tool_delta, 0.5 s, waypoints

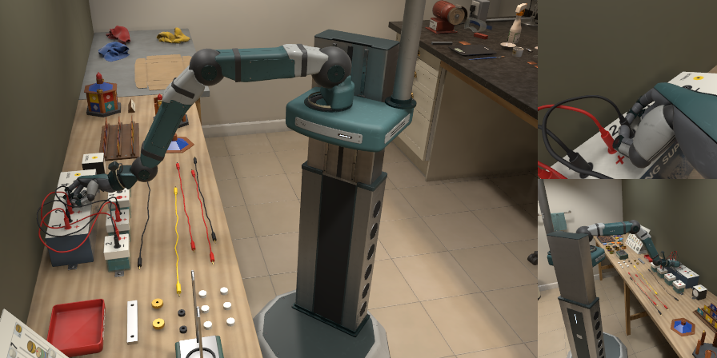R -563 837 1274, -58 45 -68, -77 -2 64, 0, tips 20 35 106, 19 55 110, 7 45 62. Base. Camera 947, 1 50 86, 100 -1 0

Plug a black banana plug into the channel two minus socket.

R500500496501498502507t500494500i500506499m500500500 B500500500
